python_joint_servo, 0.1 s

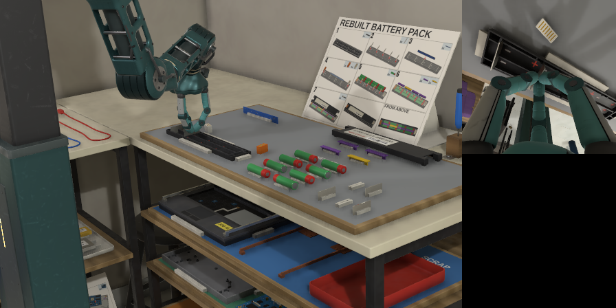R joints -29 14 90 34 -82 122, 417 256 49, 1 1 -100, -2 -100 -1, 1, tips 0 -10 152, 7 4 152, -7 4 152. Torso joints 776. Base. Camera -549 -1343 594, 53 79 -32, 81 -58 -6
arm.servo_j([-0.505, 0.250, 1.569, 0.595, -1.436, 2.128])
arm.gripper.move(0.001)
arm.move_thumb(0.000, -0.010, 0.152)
arm.move_index(0.007, 0.004, 0.152)
arm.move_middle(-0.007, 0.004, 0.152)
torso.move(0.776)
base.move(0.000, 0.000, 0.000)

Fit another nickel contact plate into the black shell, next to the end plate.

arm.servo_j([-0.508, 0.244, 1.566, 0.595, -1.427, 2.125])
arm.gripper.move(0.000)
arm.move_thumb(0.000, -0.007, 0.151)
arm.move_index(0.003, 0.002, 0.150)
arm.move_middle(-0.003, 0.002, 0.149)
